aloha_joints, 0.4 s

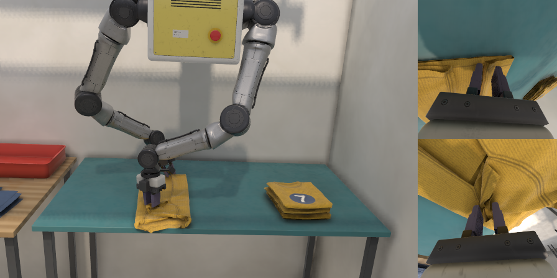R joints -21 -8 -78 64 -22 -73 118, -79 133 43, -3 -6 -100, -54 -84 7, 22. L joints 10 30 -74 86 35 -38 60, 241 85 32, 4 -42 -91, 7 -90 42, 22. Torso joints 646. Base. Camera -1336 9 668, 96 -5 -29, -4 -100 5
[0.179, 0.528, -1.284, 1.496, 0.608, -0.665, 1.040, 0.23, -0.360, -0.143, -1.357, 1.114, -0.382, -1.268, 2.054, 0.23, 0.646, 0.000, 0.000, 0.000]

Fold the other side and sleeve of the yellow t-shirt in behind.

[0.172, 0.566, -1.283, 1.582, 0.538, -0.753, 1.114, 0.23, -0.366, -0.118, -1.373, 1.181, -0.389, -1.273, 2.029, 0.23, 0.646, 0.000, 0.000, 0.000]
